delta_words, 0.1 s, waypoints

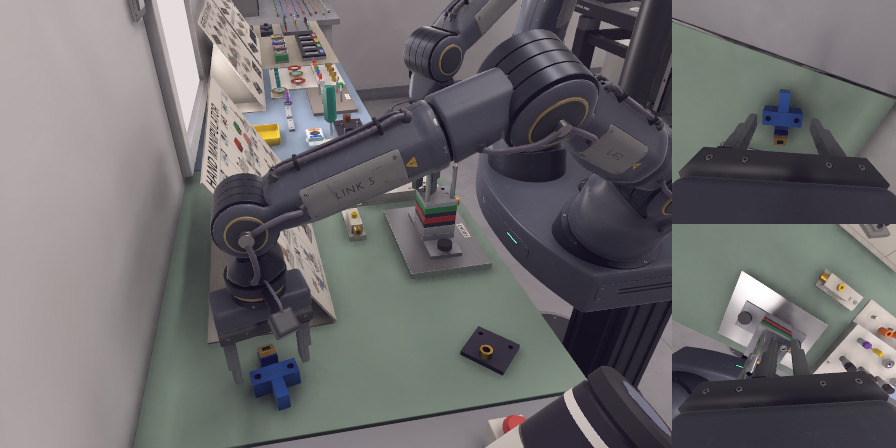R 136 431 750, 0 100 2, -71 -1 71, 19. L -104 495 423, 0 100 0, -93 0 -36, 76. Base. Camera 1323, -2 56 83, 100 4 0

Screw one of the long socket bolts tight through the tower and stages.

R right 0 ccw 17 close 2 L right 1 tipaway 0 B501500500
